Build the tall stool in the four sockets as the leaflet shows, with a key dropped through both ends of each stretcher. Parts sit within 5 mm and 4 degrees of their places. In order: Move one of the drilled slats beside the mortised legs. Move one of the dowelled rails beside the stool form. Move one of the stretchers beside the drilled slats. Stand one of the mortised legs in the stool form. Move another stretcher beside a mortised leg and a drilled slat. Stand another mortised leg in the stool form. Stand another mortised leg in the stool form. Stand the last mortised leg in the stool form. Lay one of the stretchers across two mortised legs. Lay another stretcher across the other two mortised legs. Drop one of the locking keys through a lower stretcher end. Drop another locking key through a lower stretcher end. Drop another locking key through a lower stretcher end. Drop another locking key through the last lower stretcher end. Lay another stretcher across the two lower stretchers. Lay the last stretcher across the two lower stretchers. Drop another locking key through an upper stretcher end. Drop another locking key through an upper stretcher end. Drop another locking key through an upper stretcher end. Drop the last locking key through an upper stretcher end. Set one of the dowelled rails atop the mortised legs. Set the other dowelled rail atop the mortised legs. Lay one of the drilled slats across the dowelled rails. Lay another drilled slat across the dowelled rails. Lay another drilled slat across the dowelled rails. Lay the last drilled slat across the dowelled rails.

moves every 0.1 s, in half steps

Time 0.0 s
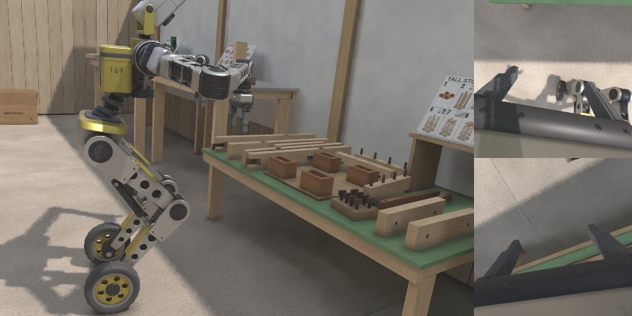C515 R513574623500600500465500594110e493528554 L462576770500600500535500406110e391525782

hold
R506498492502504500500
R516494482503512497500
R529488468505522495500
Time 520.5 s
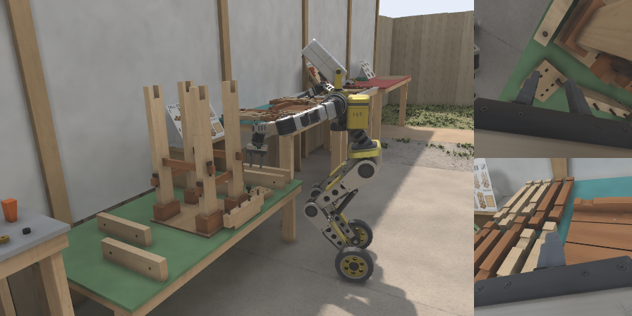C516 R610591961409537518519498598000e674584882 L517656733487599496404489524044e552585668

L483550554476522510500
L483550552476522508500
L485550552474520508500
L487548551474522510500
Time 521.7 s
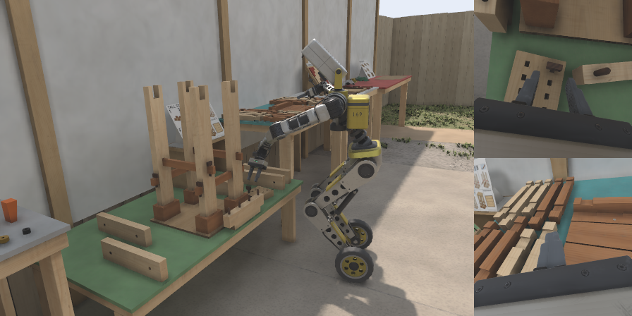C516 R610591961409537518519498598000e674584882 L512685763462582458426500567044e550603725

L501506506498502502500
hold
L500500500
L498502498
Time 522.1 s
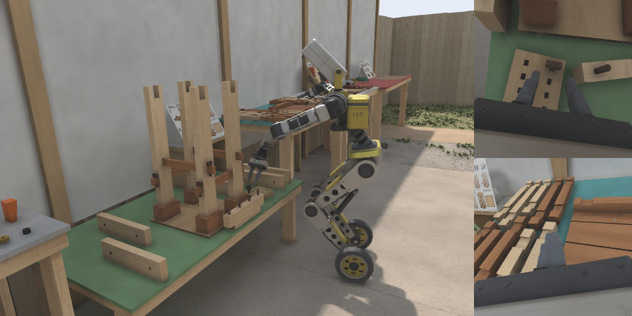C516 R610591961409537518519498598000e674584882 L512685763461582458426500568044e550603726

L488522488500500498500
L479544478
L481544479
L485532483
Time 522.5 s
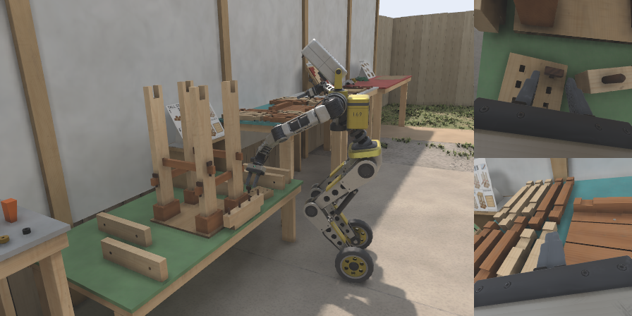C516 R610591961409537518519498598000e674584882 L508692759462582458426501567044e552607727

L490522488
L493514493500500498500
L496508497
hold
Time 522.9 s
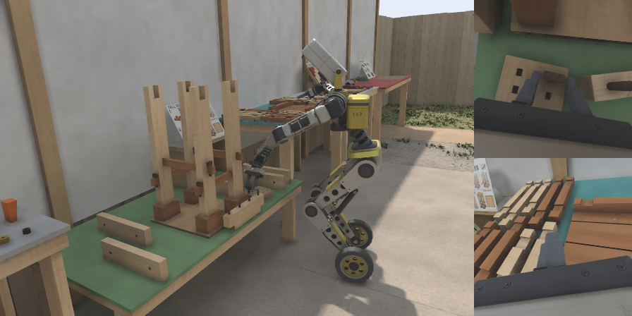C516 R610591961409537518519498598000e674584882 L507695757462582458426501567044e553609727

hold
hold
L500500500500498502460
L500500500500500502460
L500500500500500500464
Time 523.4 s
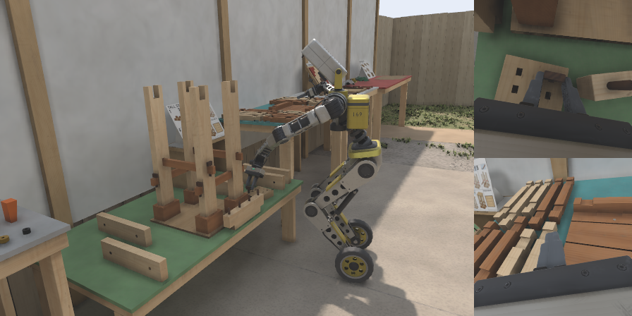C516 R610591961409537518519498598000e674584882 L507695758462582458426500567031e554609727

hold
L500494500
L502482500
L500462500
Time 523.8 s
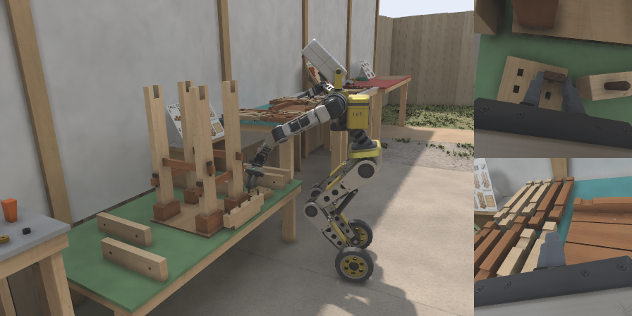C516 R610591961409537518519498598000e674584882 L507692757462582458426501567031e553608726

L500442500
L500444500
L500472500
L500494500
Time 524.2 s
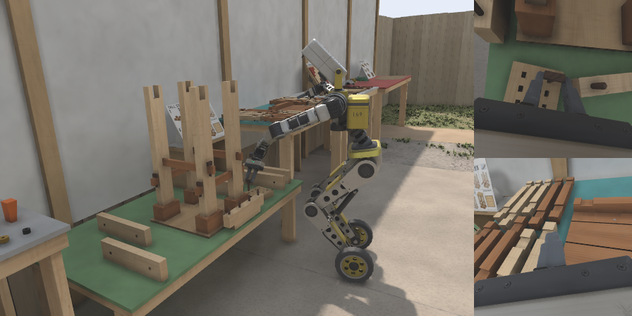C516 R610591961409537518519498598000e674584882 L507684758462582458426501567031e549602722

hold
hold
L498480498499506494500
L497456493496512485500
L498428487495518479500
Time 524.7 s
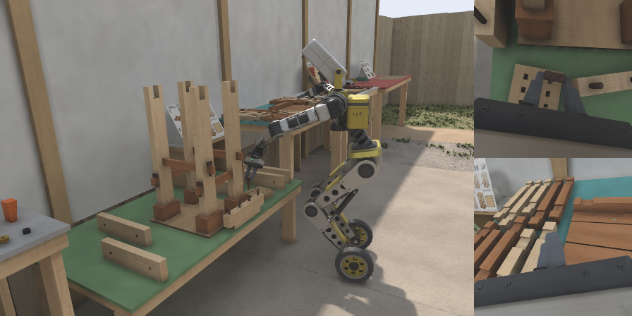C516 R610591961409537518519499598000e674584882 L507681757464583458428503569031e547599720

L501414484496522477500
L500408476498526475500
L504412464502528476500
L511426449507530481500
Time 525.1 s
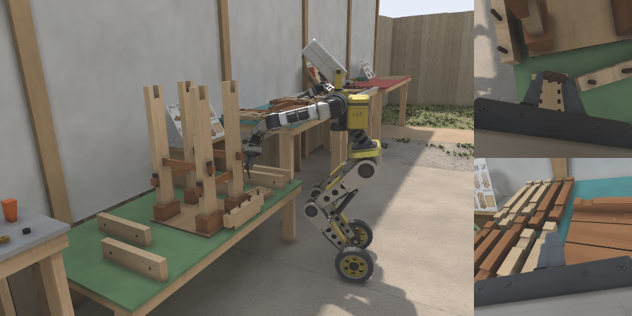C516 R610591961409537518519499598000e674584882 L507660752472589464446516582031e542586707

L516440432511532486500
L520456420514530490500
L525464413519528497500
L529466416520528503500
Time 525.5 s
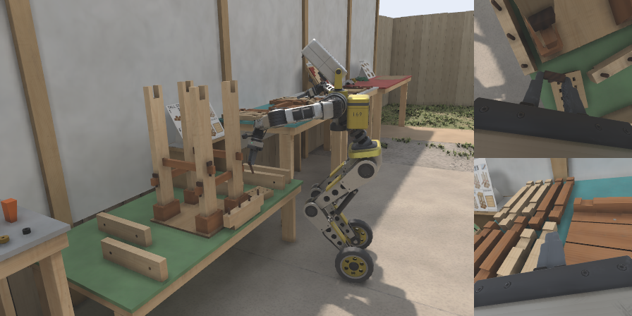C516 R610591961409537518519499598000e674584882 L512650736471594480467509594031e546578680

L527460423521528510500
L523444439520528516500
L516428454517526517500
L503412470513528518500
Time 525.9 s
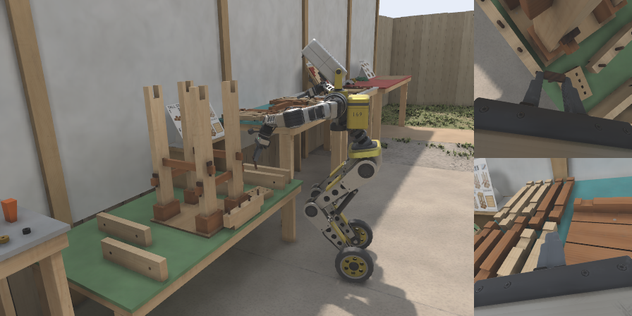C516 R610591961409537518519498598000e674584882 L517638722459591501487493599031e562574654

L493404481509530518500
L482406485504532515500
L474414487502532514500
L468428484500532514500
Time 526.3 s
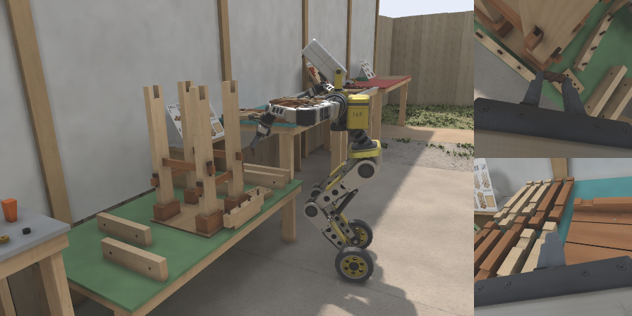C516 R610591961409537518519499598000e674584882 L514620719452586514509489599031e573571645

L467442480496532511500
L464458476494534509500
L462472471494534509500
L463482467494532509500
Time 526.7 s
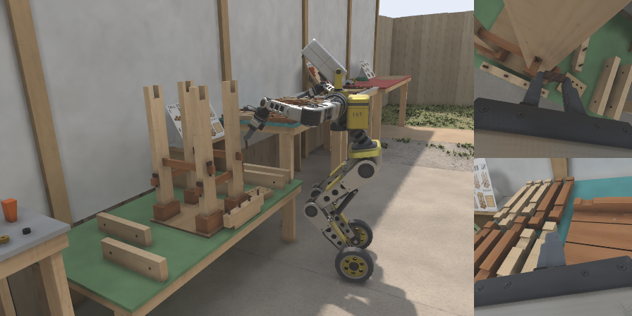C516 R610591961409537518519499598000e674584882 L506608713450582526536493593031e577571642

L467488466492530509500
L472494471493526507500
L479500478495520505500
L479508494498510502500
